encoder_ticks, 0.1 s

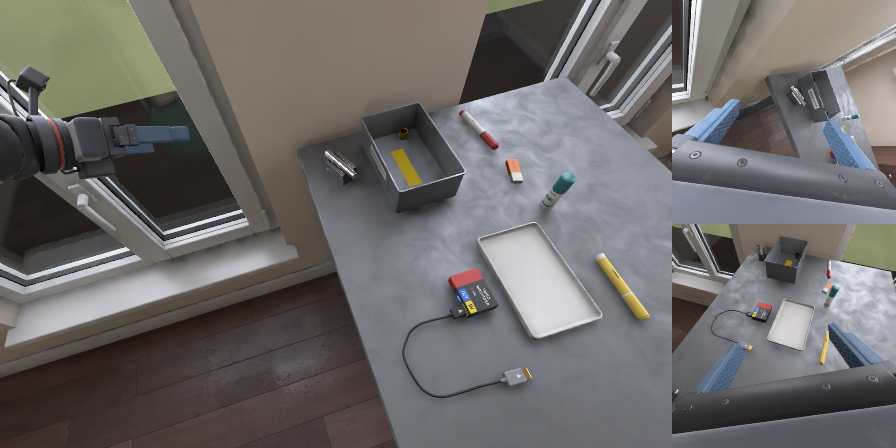R joints -19 73 40 120 -69 66 -45, 609 -519 245, 53 62 -58, 83 -51 22, 110. L joints 86 70 -77 131 60 -53 -100, 718 241 243, 73 -38 -57, -7 -87 49, 110. Torso joints 548. Camera 441 -153 604, 48 21 -85, 30 -95 -6
1831,2879,2501,3408,1263,2800,1534,110,3030,2842,1171,3539,2731,1441,914,110,548

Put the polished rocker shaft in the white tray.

1831,2878,2502,3408,1263,2800,1535,110,3015,2809,1177,3530,2690,1401,1043,110,548
